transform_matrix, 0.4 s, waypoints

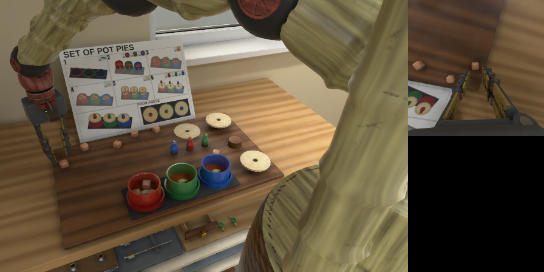R 671 467 63, 1 -1 -100, -36 93 -1, 32. Base. Camera -113 337 651, 74 -31 -59, -34 -94 6
matrix: -0.934 -0.357 0.008 0.671 -0.357 0.934 -0.006 0.467 -0.005 -0.008 -1.000 0.063; gripper: 0.032
base: 0.000 0.000 0.000

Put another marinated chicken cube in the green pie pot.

matrix: -0.928 -0.373 0.006 0.670 -0.373 0.928 -0.007 0.466 -0.003 -0.009 -1.000 0.043
